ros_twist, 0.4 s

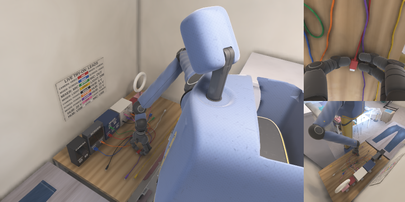R 407 -446 5, 1 3 -100, -97 26 0, 20, tips 0 -22 159, 15 21 160, -15 21 161. Base. Camera 96 514 1234, 19 -76 -61, -96 -28 4

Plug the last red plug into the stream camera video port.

twist: {linear: {x: 0.000, y: 0.000, z: 0.000}, angular: {x: 0.00, y: 0.00, z: 0.00}}
gripper: {position: 0.009}
thumb: {thumb_x: 0.000, thumb_y: 0.010, thumb_z: 0.000}
index: {index_x: 0.000, index_y: -0.015, index_z: 0.000}
middle: {middle_x: 0.000, middle_y: -0.015, middle_z: 0.000}
cmd_vel: {linear: {x: 0.000, y: 0.000}, angular: {z: 0.000}}
